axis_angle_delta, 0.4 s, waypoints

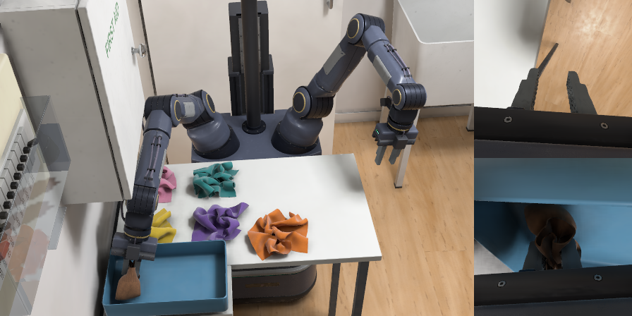R 738 -366 906, 46 -25 -85, 6 97 -25, 14. L 435 361 1000, 0 -17 -99, -17 97 -17, 34. Base. Camera 1709 -53 2169, -75 -1 -66, 3 100 -5

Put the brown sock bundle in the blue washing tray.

right position: 0.0 -0.4 -0.4; rotation: 0.90 -0.05 -0.42 0.5; gripper: 1.3
left position: 0.0 0.1 0.0; rotation: 0.96 -0.29 0.06 0.6
base: 0.1 0.1 0.0
